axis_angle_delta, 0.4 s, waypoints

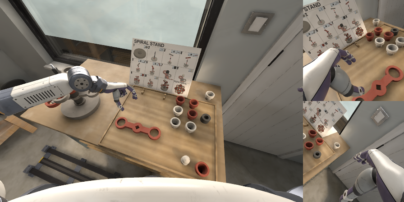R 304 -450 349, 0 0 -100, 100 0 0, 96, tips 15 -12 123, 21 106 124, 4 106 125, -13 107 122, -28 104 102. L 462 111 151, -26 -34 -90, -81 59 1, 70, tips 15 -4 125, 24 -89 125, 7 -90 125, -10 -40 66, -21 -39 59. Base. Head 0 52. Camera 125 0 593, 62 0 -79, 0 -100 0

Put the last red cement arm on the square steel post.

right position: 0.0 0.0 0.0
left position: -6.6 -3.2 -9.2; rotation: 0.07 0.04 -1.00 0.4; gripper: 7.1; thumb: 0.0 0.0 0.0; index: 0.0 0.0 0.0; ring: 0.0 0.0 0.0; little: 0.0 0.0 0.0
base: 0.0 0.0 0.0
